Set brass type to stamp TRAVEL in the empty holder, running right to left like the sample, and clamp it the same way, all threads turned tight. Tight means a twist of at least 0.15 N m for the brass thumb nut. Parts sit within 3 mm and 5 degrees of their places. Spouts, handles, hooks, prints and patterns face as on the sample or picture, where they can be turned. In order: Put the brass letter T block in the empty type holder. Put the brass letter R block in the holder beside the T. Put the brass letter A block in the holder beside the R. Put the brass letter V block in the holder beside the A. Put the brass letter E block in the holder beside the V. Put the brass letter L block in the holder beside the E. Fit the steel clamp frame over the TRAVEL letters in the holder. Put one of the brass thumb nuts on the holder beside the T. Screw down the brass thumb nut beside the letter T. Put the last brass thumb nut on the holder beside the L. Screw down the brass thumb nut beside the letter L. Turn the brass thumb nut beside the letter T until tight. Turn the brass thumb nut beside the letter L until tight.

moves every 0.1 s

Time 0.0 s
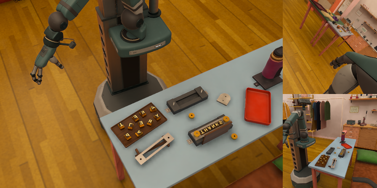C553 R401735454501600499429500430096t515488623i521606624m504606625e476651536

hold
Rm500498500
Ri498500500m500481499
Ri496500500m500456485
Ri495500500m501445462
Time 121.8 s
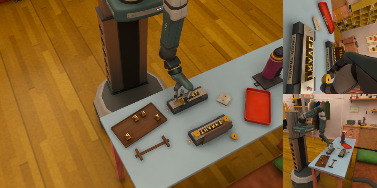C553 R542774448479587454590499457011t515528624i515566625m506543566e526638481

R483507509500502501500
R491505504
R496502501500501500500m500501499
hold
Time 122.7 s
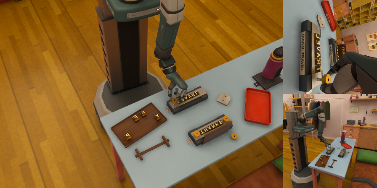C553 R538777450478586455589500455012t515528624i515566625m506544563e525641479

R499506499
R500506499
R500505500
R500506500
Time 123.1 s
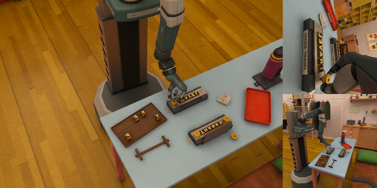C553 R537779450477586455589500455012t515528624i515566625m506544563e526644478

R500504500
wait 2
Rt501508498i501493498
Rt500502500i500498500
Rt500499500i500501500
Rt500497500i500503500
Rt500496500i500504500
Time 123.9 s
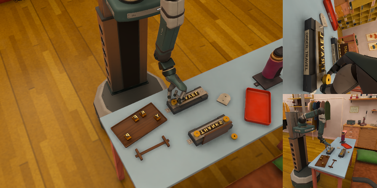C553 R537780450477586455589500455016t515525624i515568625m506544563e526645477

R500501500
Rm500499502
Rm500500506
R500499499501501500500m500500507
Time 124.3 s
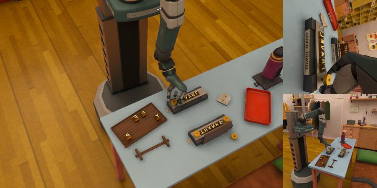C553 R537780450477587455589500455019t514523624i515570625m506544567e526645477

R500498499504504498500m500500506
R501497499507507496500m500500502
R500497498510511494500m500500502
R500497497511515492500m500500502
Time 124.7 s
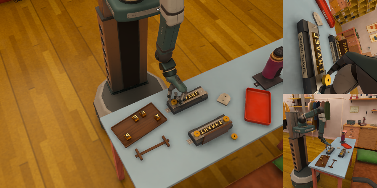C553 R538780450478592468583500444019t514523624i515571625m506544571e525642478

R499498497512517491500
R499499498511518490500m500500502
R499499498510519490500m500500502
R498499497509519490500m500500502
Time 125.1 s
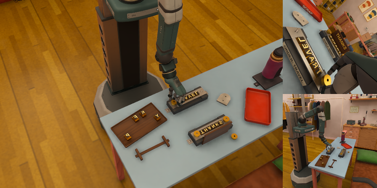C553 R538779450486598488565500424019t514523624i515571625m506543573e522639478

R498500498508518490500
R498500498507517490500
R498500499505515491500
R498500499503511493500
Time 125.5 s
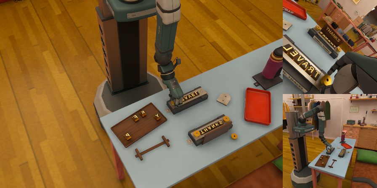C553 R537779450498600499546500411019t514523624i515571625m506543574e520639477

R499500500
R500500500501502499500
hold
hold
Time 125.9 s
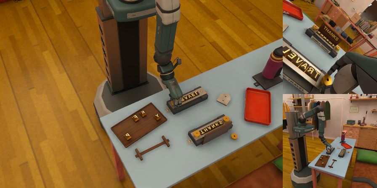C553 R537779450500600500543500410019t514523624i515571625m506543574e520639477

R491499502500501500500
R483499506500503500500
R481500510500503500500
R486501514t501500500
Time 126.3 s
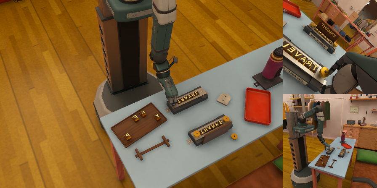C553 R532779452500600500540500408020t514523624i514573626m506543574e518638476

R494501516500499500500
R502500518500497500500
R510501516500495500500i502495499
R518501511500494500500i502495500
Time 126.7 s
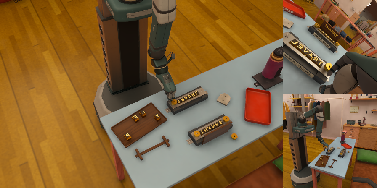C553 R532779459500600499543499410016t515523624i515566624m506543574e519639476

R523501503500494500500i501501500
R520501495500496500500i501505501
R514501487i500507501
R508500483500500500500i499508502
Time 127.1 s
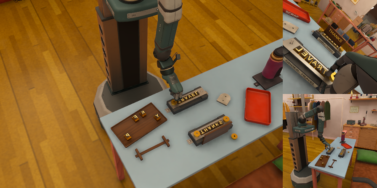C553 R539780456500600500547500412017t515523625i517567625m506543574e523639478

R499500483500502500500i499508501
R491500484500504500500i498507501
R485500490500505500500
R483500497500505500500
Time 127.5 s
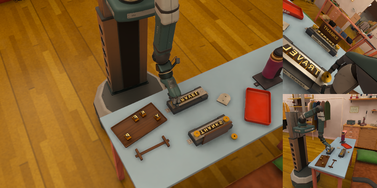C553 R535780451500600500542500409021t515523624i515575626m506543574e520639477

R484500506i500498500
R487500512500502500500i500496499
R493501516500500500500i500495499
R501501517500498500500i501493499
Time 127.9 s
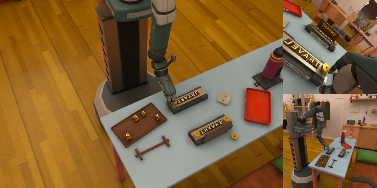C553 R530780455501600499540499408022t515523624i514576626m506543574e517639476

R510500516500495501500i502493499
R518501512501494501500i502493499
R526501507501493500500i503489499
R532501502500493500500i503487499
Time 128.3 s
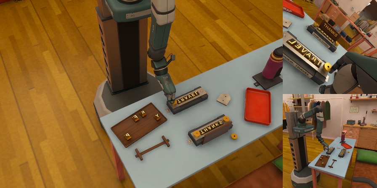C553 R530780456500600500541500409023t515523624i513579626m506543574e518639476

R533501498i504484499
R502500503500500501500t500497500i504488499 B500500500
Ri505482498
R490501510i503479497
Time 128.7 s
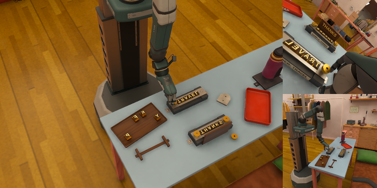C553 R530780455500600500540500408025t515521624i514579626m506543574e517639476

R502501506i504478497
R507500504
R505500501500499500500i501497499
R502500500i500504501
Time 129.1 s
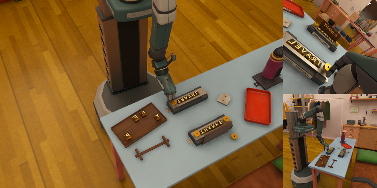C553 R531780456500600500541500409016t515520624i518560622m506543574e518639476

Ri499507502
R501500500t500503500
R499500498i498509502
R499500493500500500500i498511502
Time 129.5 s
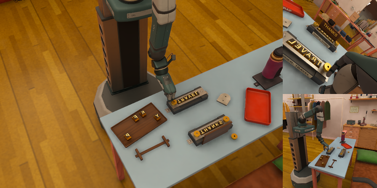C553 R530780456500600500541500409016t515522625i517563624m506543574e518639476

R503500487i498512502
R507500482i498512502
R511500480i498514503
R515500482500499500500i499510501
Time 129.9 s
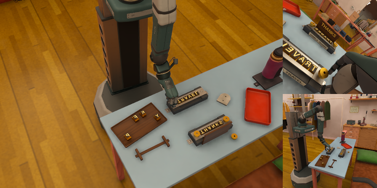C553 R533780449500600500541500409022t515523625i514576626m506543574e517639476

R517499487500497500500i501499500
R519499494500496500500i501495499
R522500502500495500500
R520500508499495500500i500497500
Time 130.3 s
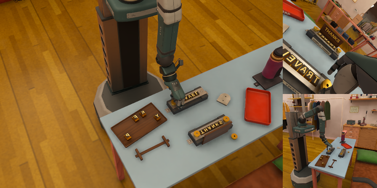C553 R541779448499600500546500411026t514517625i515572625m506543574e521639478

R513500514499495500500t503509499i500498500
R503500517
R493500515500501499500t500502500
R485500508500503500500t500499500
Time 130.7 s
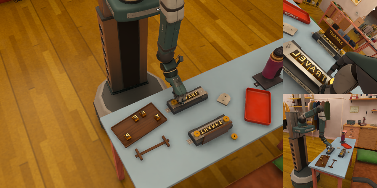C553 R541779454500600500548500412018t515524624i515571626m506543574e524639479

R480500498500505500500
R482500490500506500500
R487501485501505500500
R495501484i500495499
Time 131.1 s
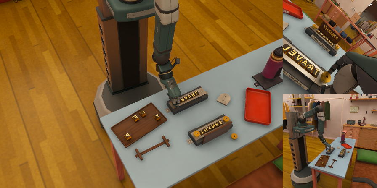C553 R535780450500600500542500409020t515523624i515572626m506543574e519639477

R506500486500500500500
R515500492500497500500
R520499501500495500500
R519499508499494500500t502505500
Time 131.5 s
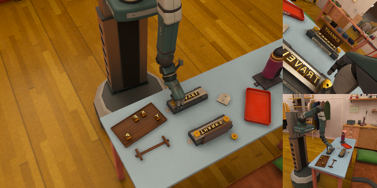C553 R541779448500600500546500411025t514517625i515570625m506543574e521639478

R513500514499495500500t503508499
R503500517t502506499
R493500514500501500500t500502500
R485500507500503500500t500499500
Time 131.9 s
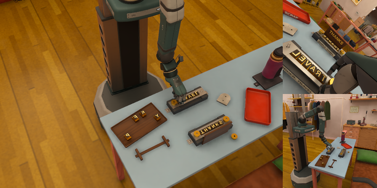C553 R541780454500600500548500412018t516524624i515570625m506543574e524639479

R480501498500505500500t499499500
R482500491500506500500
R487500485501505500500i499498500
R495500484i500495500
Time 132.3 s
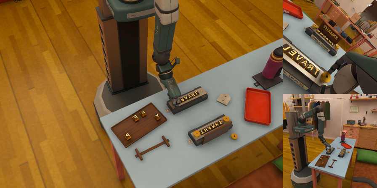C553 R535780450500600500542500409019t515523624i515572625m506543574e519639477

R506500486500500500500
R515500492500497500500i500499500
R520500501500495500500
R519500508499494500500t503505500
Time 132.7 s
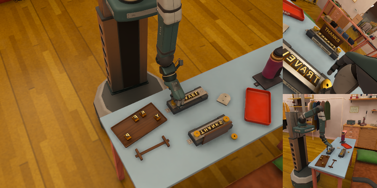C553 R541780449500600500546500411025t513517624i515571626m506543574e521639477

R514500514499495500500t504508500
R503500516t502506500
R493499514500501500500t500501500
R485500508500503500500
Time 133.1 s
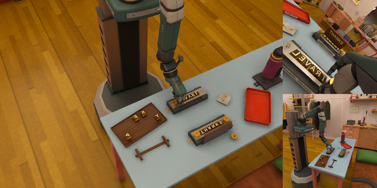C553 R541779454500600500548500412018t516524624i515571626m506543574e524639479

R481501499500505500500
R482501491500506500500
R486501485500505500500
R495500484i500495499
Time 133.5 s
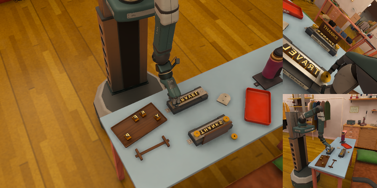C553 R535780450500600500542500409019t515523624i515572626m506543574e519639477

R507500486500500500500i500496499
R516500492500497500500i500499500
R519500501500495500500
R519499507500495500500
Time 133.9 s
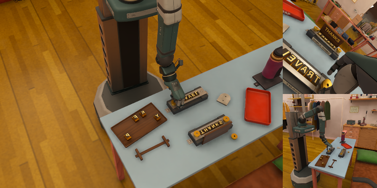C553 R541780449500600500546500411025t514517625i515571625m506543574e521639477

R514500513500495500500t503508499
R503500516
R490500515500501500500t500501500
R484500509500503500500
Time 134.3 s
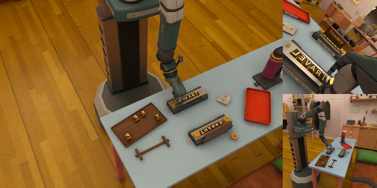C553 R540780454500600500548500412018t516524624i515571626m506543574e523639479

R485500502500504500500
R489500498500503500500
hold
R495501500i499495499
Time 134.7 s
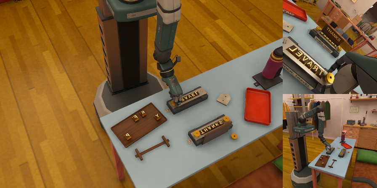C553 R537780454500600500545500411022t515523624i516576626m506543574e521639478

Ri499493499
Ri499491499
Ri500490498
Ri500489498
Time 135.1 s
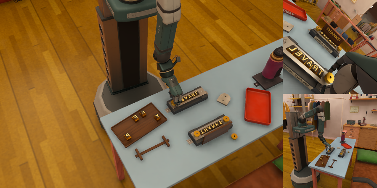C553 R537780453500600499545500411022t515523624i515576626m506543574e521639477

Ri501488498
R496500501501501500500i501487498
R493500499501502500500i501486498
R492500494501503500500i501485498
R492500488500503500500i501484498
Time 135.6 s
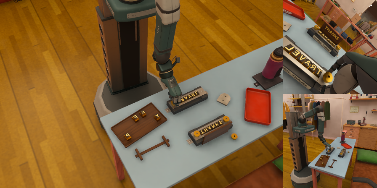C553 R536780452500600500543500410021t515523624i515574626m506543574e520639477

R497500486500502500500i501485497
R506500487500500500500
R515500492500497500500i501495499
R520500501500495500500i500505501
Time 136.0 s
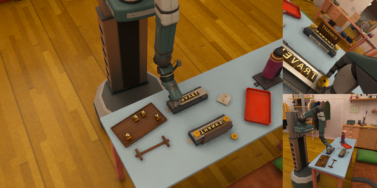C553 R537780447500600500542500409017t513520625i516560623m506543574e520639477

R519499508500495500500i499509502
R514499513500496500500t503508499i499509502
R503500516t502506499i499506501
R492500514t501501500
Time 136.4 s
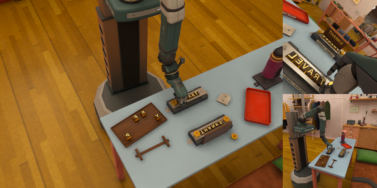C553 R543780452500600500548500412018t515524624i515569625m506543574e524639479

R485500508500503500500t500499500
R481500499500505500500
R482501491500505500500
R486501485500505500500
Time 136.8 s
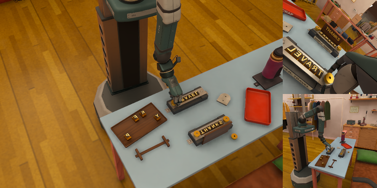C553 R537780452500600500544500410021t515523624i515576626m506543574e520639477

R495501484i500494499
R506500486500500500500
R515500492500497500500i500499500
R520499501500495500500
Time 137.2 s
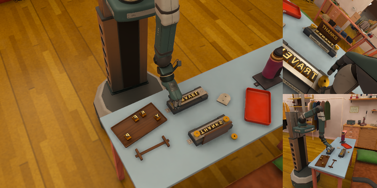C553 R538780448500600501543501410023t513518624i515570625m506543574e520639477

R519499507499495500500t502505500
R514500513499495500500t502508500
R503500516t501507500
R492500515500500500500t500502500
